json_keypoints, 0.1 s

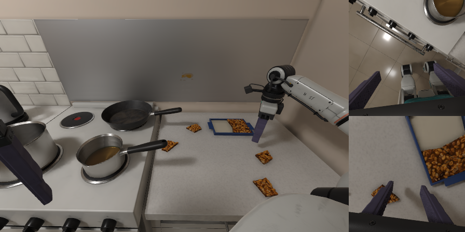R 280 -632 59, 0 0 -100, 32 -95 0, 65. L 361 95 228, 0 0 -100, 0 -100 0, 128. Base. Head -39 32. Camera 140 -57 445, 66 -54 -53, -63 -78 0
{"right": {"points": [279.2, -631.5, 179.4, 265.9, -591.3, 59.3, 293.4, -671.7, 59.5]}, "left": {"points": [360.7, 94.8, 348.4, 360.9, 20.7, 228.4, 360.7, 168.7, 228.4]}, "base": [0.0, 0.0, 0.000], "head": [-0.682, 0.553]}

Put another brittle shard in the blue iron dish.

{"right": {"points": [259.3, -623.0, 179.4, 234.6, -587.5, 59.7, 283.2, -657.2, 59.1]}, "left": {"points": [360.7, 94.8, 348.5, 360.9, 20.8, 228.5, 360.7, 168.8, 228.5]}, "base": [-0.1, 0.0, 0.000]}
